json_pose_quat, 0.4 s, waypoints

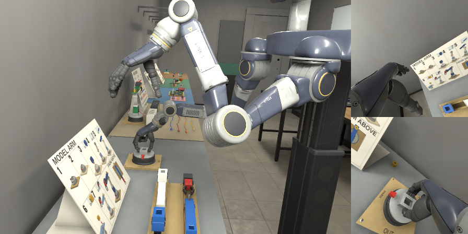R 533 -347 871, 0 0 -100, 99 -11 0, 35, tips 15 23 125, 24 73 126, 6 73 126, -10 40 66, -22 39 59. L 560 194 1244, 0 0 -100, -100 0 0, 96, tips 15 12 123, 21 -106 124, 4 -106 125, -13 -107 122, -28 -104 102. Base. Camera 537 949 1378, -11 -96 -25, -99 10 5
{"right": {"position": [0.533, -0.347, 0.871], "rotation": [0.001, -0.745, -0.667, 0.001], "gripper": 0.035, "thumb": [0.015, 0.023, 0.125], "index": [0.024, 0.073, 0.126], "middle": [0.006, 0.073, 0.126], "ring": [-0.010, 0.040, 0.066], "little": [-0.022, 0.039, 0.059]}, "left": {"position": [0.560, 0.194, 1.244], "rotation": [0.001, 0.707, -0.707, -0.001], "gripper": 0.096, "thumb": [0.015, 0.012, 0.123], "index": [0.021, -0.106, 0.124], "middle": [0.004, -0.106, 0.125], "ring": [-0.013, -0.107, 0.122], "little": [-0.028, -0.104, 0.102]}, "base": [0.000, 0.000, 0.000]}

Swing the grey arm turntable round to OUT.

{"right": {"gripper": 0.016, "thumb": [0.017, 0.051, 0.115], "index": [0.022, 0.057, 0.122], "middle": [0.006, 0.057, 0.120], "ring": [-0.010, 0.040, 0.062], "little": [-0.020, 0.039, 0.056]}, "left": {"rotation": [0.000, 0.707, -0.707, -0.001]}}
